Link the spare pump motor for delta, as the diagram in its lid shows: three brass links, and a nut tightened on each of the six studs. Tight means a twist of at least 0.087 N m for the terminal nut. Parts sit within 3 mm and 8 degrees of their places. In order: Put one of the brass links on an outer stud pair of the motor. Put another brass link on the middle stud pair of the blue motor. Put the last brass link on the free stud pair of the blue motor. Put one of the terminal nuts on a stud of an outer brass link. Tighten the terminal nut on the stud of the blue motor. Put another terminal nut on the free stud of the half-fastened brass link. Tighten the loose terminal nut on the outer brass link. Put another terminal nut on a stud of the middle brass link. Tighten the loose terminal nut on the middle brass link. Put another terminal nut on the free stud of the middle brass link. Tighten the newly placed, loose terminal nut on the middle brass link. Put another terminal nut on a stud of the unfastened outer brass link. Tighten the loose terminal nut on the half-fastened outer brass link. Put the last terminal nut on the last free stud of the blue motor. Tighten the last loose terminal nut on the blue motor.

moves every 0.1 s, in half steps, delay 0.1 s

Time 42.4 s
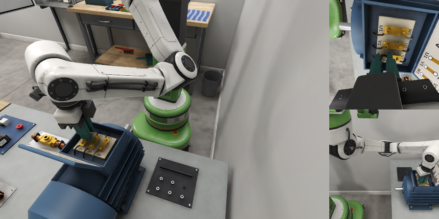C545 R444604325500600500500500400009e510575364

hold
R500498500500526500500e523460485
R498498500500572500500e554396463
R500498500500606500500e557364455
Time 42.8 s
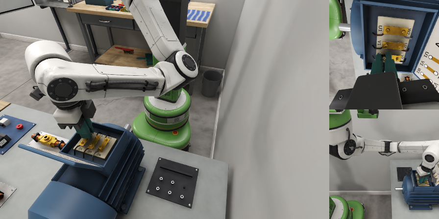C545 R444604325500600500477500403009e515565361

R500498500500618500500e536396468
R500498500500620500500
R500498502500620500500e507460488
R500498502500618500500
